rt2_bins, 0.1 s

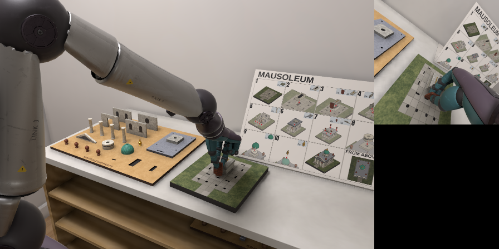R 535 -179 66, 3 -1 -100, 99 -11 3, 0, tips 15 38 124, 24 52 126, 7 54 125, -10 43 56, -22 42 51. Base. Camera -121 -458 486, 79 46 -40, 50 -86 0

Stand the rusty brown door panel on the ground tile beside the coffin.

0 128 128 127 128 128 128 255 128 128 128 128 128 128 128 128 128 128 128 128 128 128 128 128 128 128
